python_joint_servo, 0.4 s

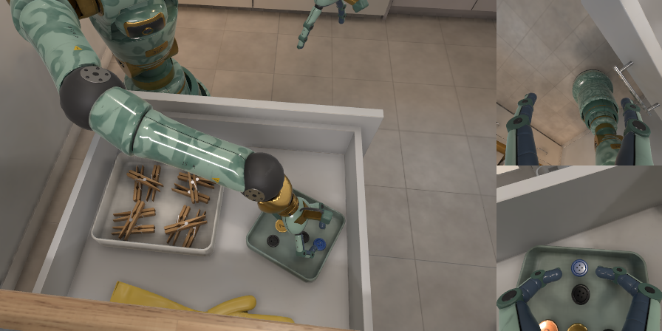R joints 106 12 -115 50 101 -36 103, 654 -31 27, 57 29 -77, 45 -89 0, 30, tips 0 -21 85, 0 20 85. L joints 106 49 -67 103 -79 115 -32, 408 182 172, 0 0 -100, 0 -100 0, 83, tips 0 50 96, 0 -49 97. Torso joints 202. Camera 730 -233 591, -40 30 -87, 63 78 -1
right.servo_j([1.847, 0.206, -2.000, 0.873, 1.761, -0.636, 1.791])
right.gripper.move(0.030)
right.move_thumb(0.000, -0.021, 0.085)
right.move_index(0.000, 0.020, 0.085)
left.servo_j([1.858, 0.856, -1.171, 1.806, -1.384, 2.012, -0.566])
left.gripper.move(0.083)
left.move_thumb(0.000, 0.050, 0.096)
left.move_index(0.000, -0.049, 0.097)
torso.move(0.202)

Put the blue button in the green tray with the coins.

right.servo_j([2.059, 0.320, -2.009, 1.096, 1.820, -0.824, 1.854])
right.gripper.move(0.038)
right.move_thumb(0.000, -0.024, 0.084)
right.move_index(0.000, 0.024, 0.085)
left.servo_j([1.857, 0.856, -1.172, 1.806, -1.385, 2.011, -0.567])
